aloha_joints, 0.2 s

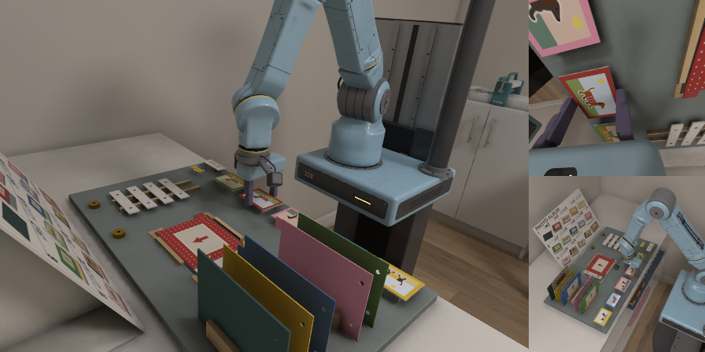R joints -14 35 -12 128 16 23 67, 456 29 42, 0 0 -100, 100 1 0, 60. Torso joints 504. Base. Camera 902 558 410, -61 -67 -41, -76 65 6
[-0.240, 0.606, -0.212, 2.229, 0.281, 0.394, 1.170, 0.83, 0.504, 0.000, 0.000, 0.000]

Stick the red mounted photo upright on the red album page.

[-0.251, 0.606, -0.221, 2.232, 0.280, 0.387, 1.178, 0.76, 0.504, 0.000, 0.000, 0.000]
